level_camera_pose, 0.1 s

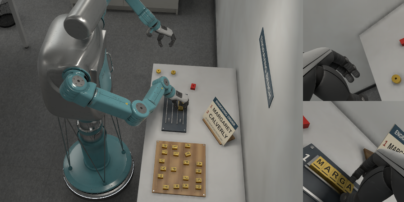R 160 1615 1293, 3 100 0, 99 -3 -9, 14, tips 15 26 124, 16 65 126, 7 45 62. L 82 1468 1633, 0 100 -1, -99 0 -16, 35, tips 15 -22 124, 24 -72 125, 6 -72 125. Base. Camera 2446, 0 77 64, 100 0 0
R540904573503600500599497491014t500500500i500500500m500500500 L521867658500600499401500484035t500500500i500500500m500500500 B500500500

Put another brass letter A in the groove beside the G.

R540900571504600500599496491017t500499500i500502500 L521867658500600499401500484036
